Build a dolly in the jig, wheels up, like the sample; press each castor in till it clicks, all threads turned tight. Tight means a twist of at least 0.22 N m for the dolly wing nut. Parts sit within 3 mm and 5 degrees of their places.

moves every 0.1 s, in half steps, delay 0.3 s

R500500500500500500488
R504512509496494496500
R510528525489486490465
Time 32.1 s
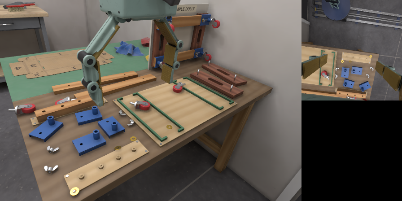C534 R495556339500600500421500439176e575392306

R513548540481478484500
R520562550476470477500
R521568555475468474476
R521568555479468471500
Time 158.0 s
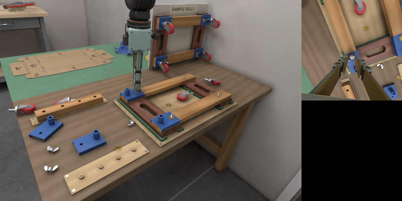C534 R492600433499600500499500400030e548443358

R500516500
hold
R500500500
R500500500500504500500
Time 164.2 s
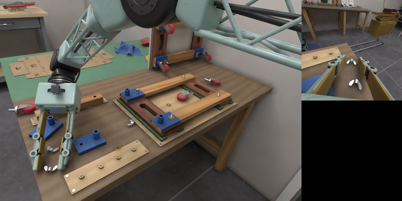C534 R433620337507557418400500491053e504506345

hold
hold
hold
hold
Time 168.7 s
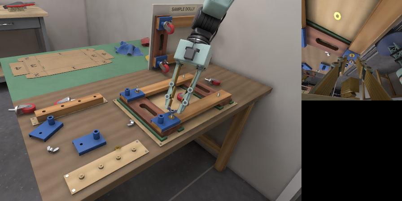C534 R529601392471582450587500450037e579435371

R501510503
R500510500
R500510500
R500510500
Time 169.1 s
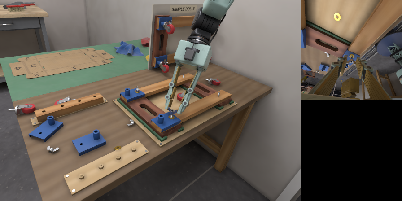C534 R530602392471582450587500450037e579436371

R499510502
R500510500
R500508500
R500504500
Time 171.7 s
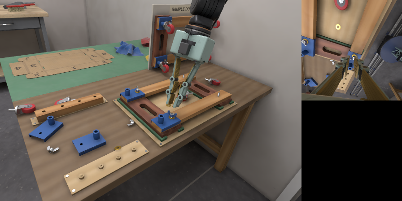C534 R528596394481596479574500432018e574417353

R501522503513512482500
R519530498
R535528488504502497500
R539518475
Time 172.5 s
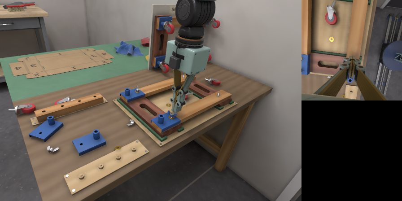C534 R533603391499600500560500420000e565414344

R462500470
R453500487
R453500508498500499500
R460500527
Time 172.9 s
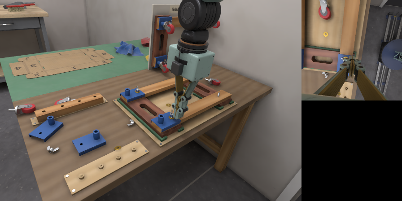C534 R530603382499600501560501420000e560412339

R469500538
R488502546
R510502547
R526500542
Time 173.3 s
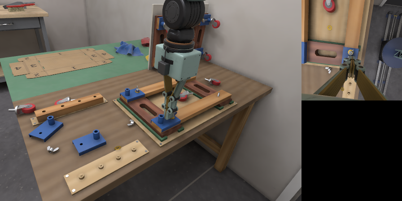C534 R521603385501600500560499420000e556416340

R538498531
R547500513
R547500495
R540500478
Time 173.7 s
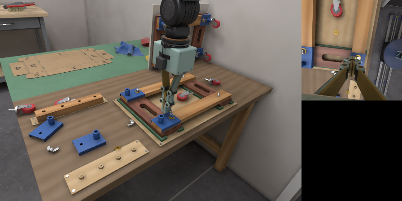C534 R524603394500600499561499420000e560418345

R530500463
R514500454
R496500451
R474500458
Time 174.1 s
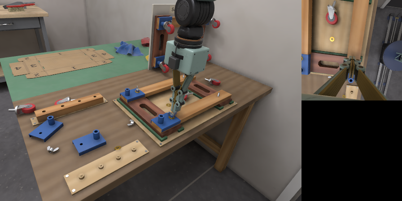C534 R533603392499600500560501420000e565414345

R460500469
R454500486
R453502503
R458502521
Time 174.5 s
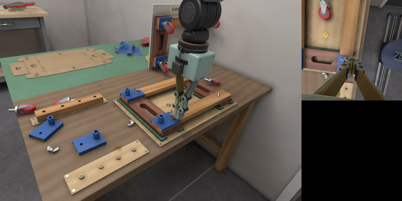C534 R531603383500600501560501420000e561413340

R469500536
R486500546
R505502547
R522500540
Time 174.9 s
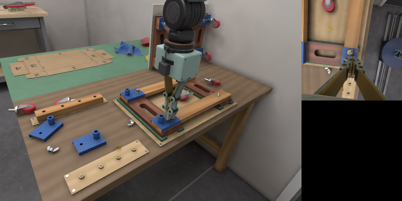C534 R521603384501600500560499420000e556416340

R535500533
R547500517
R547500499
R542498479
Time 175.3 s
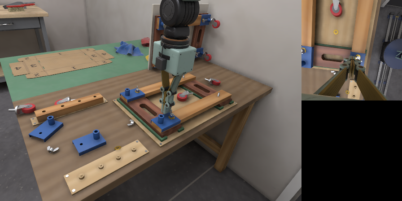C534 R522604393501600499561499420000e558418344

R531500464
R516502454
R499500453
R480500456
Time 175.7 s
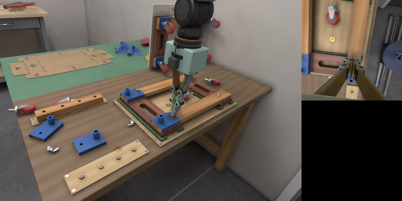C534 R532603393499600500560500420000e564416345

R464500464
R453500483
R451500500
R459500520
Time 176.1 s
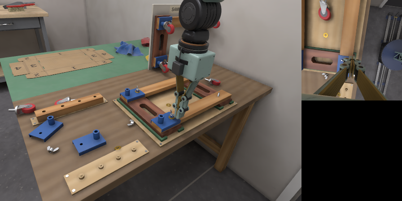C534 R532604384499600501561501420000e563413341

R468502533
R482500545
R500502549
R520500544
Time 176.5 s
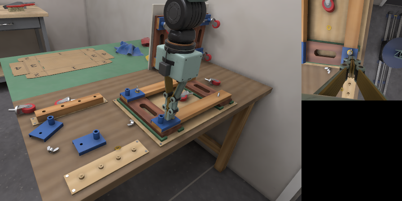C534 R523604383501600500560500420000e557415339

R534500535
R546500521
R548500502
R544500484
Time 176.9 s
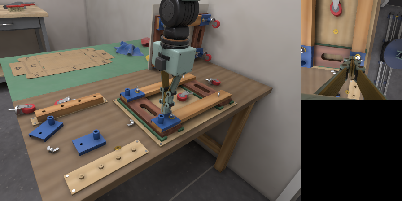C534 R523604393500600499561499420000e560418345

R535500466
R520500456
R502500452
R482500455
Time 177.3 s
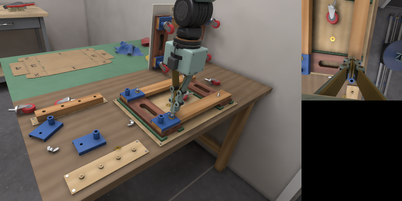C534 R532604393499600500560501420000e565415345

R467500463
R454500479
R451500495
R456500516
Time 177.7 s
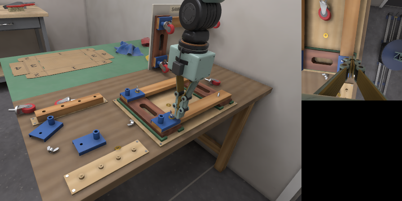C534 R532604383500600501560501420000e561413340

R465500529
R478502545
R497502550
R518500545
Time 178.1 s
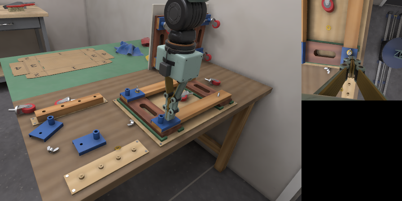C534 R523604382501600500560499420000e557415339

R531500536
R544500524
R547500508
R539500493
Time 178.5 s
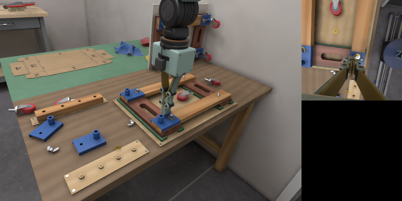C534 R522604393500600499561499420000e559418345

R530500484
R518500487
R510500489
hold
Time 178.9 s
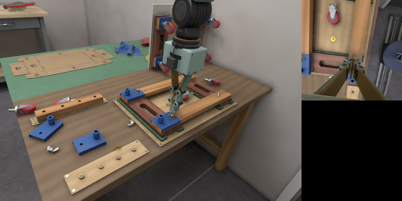C534 R531604394499600500560500420000e564416346

R501500498
hold
hold
R501488498
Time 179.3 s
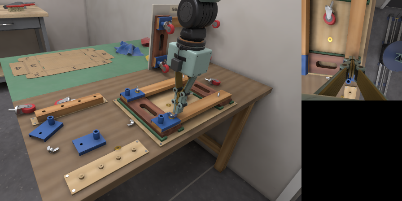C534 R533604392499600500561501420000e565415345

R499478497500504500530
R488480492500530500500
R477490488500560500500
R472496484500572500500
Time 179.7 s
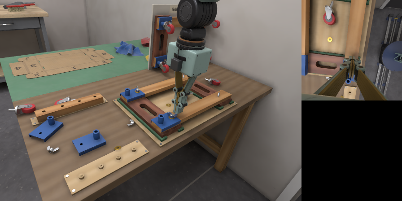C534 R533602392500600500560500420000e565414344

R473496482500574500500
R481506488500554500500
R491518496500524500482
R498518499
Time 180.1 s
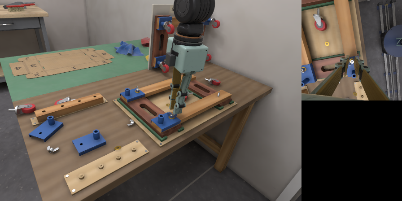C534 R529600390500600500527500404028e563413342

R500508500
hold
hold
R500502500499518502500
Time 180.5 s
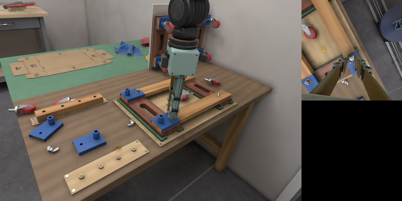C534 R527603388500600500502500400027e560415342

R500502500499548502500
R500502500500566500500
R500500500498570499500
R500500500500572500500
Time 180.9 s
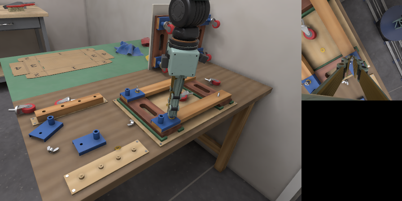C534 R527603388500600500492500400012e561415342

R500500500500572500500
R501500498500570500500
R501500498500570500500
R501500498500572500500
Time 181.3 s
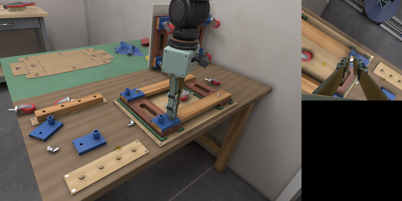C534 R527603388500600500447500415012e560415342

R501500498498572499500
R499500497498554499500
R499500497500524500500
hold
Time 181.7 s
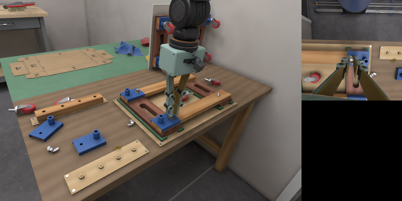C534 R527603388500600500408500461014e560415342

hold
R500500500500500500500
hold
hold
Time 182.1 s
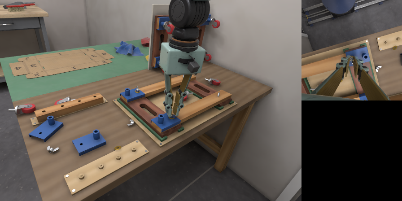C534 R527603388500600501403500476015e560415342

hold
R500500500500502500511
hold
hold
hold
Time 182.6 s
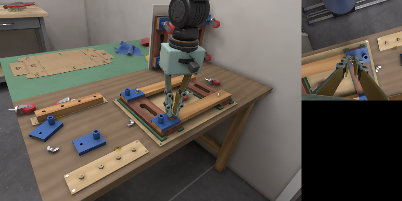C534 R527603388500600501403501475014e560415342

hold
hold
hold
hold
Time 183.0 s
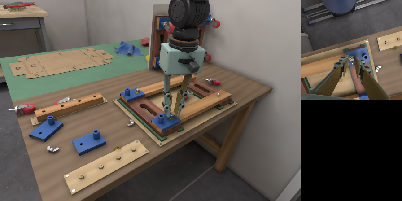C534 R527603388500600501403501476026e560415342

R496476500499502502500
R486454502497500501510
R453448510498496499500
R413464521500492500520
R390486527500488500500
R385500529500488500516
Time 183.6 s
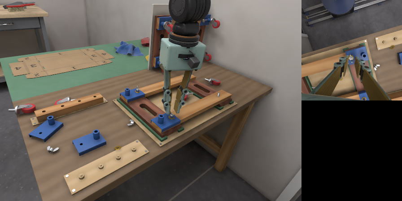C534 R525596389500600500403500476026e561411338

R381512532500488500500
R382512530501486503511
R382512530503486504500
R382512530503488504511
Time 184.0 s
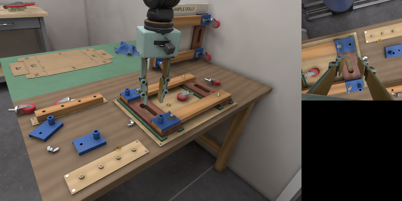C534 R501593395501600499405501468056e548420338

R379514531502488505500
R381514532502488505511
R382514530502488505500
R382514530504486506511
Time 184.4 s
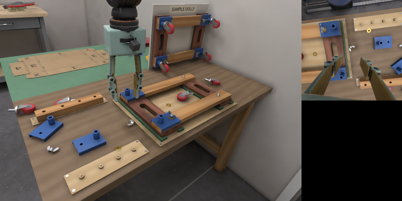C534 R476595401502600499409502459076e535434340

R384514531504486504500
R386512530503488504509
R394514527502490505500
R404514526504490506506
